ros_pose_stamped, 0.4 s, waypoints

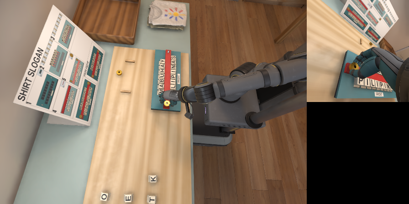R 410 150 66, 0 1 -100, 92 -38 0, 21, tips 14 22 105, 20 55 105, 5 55 105. Base. Camera 498 425 739, -4 -38 -93, -100 -7 7
pose: {position: {x: 0.4104, y: 0.1495, z: 0.0655}, orientation: {x: -0.832, y: -0.555, z: -0.004, w: 0.004}}
gripper: {position: 0.0207}
thumb: {thumb_x: 0.0139, thumb_y: 0.0219, thumb_z: 0.1046}
index: {index_x: 0.0202, index_y: 0.0551, index_z: 0.1055}
middle: {middle_x: 0.0055, middle_y: 0.0554, middle_z: 0.1053}
base: {forward: 0.0000, left: 0.0000, turn_left: 0.000}

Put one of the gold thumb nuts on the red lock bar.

pose: {position: {x: 0.4090, y: 0.1498, z: 0.0639}, orientation: {x: -0.994, y: -0.110, z: -0.002, w: 0.000}}
gripper: {position: 0.0058}
thumb: {thumb_x: 0.0150, thumb_y: 0.0305, thumb_z: 0.1027}
index: {index_x: 0.0191, index_y: 0.0493, index_z: 0.1038}
middle: {middle_x: 0.0052, middle_y: 0.0501, middle_z: 0.1036}
base: {forward: 0.0000, left: -0.0002, turn_left: 0.000}
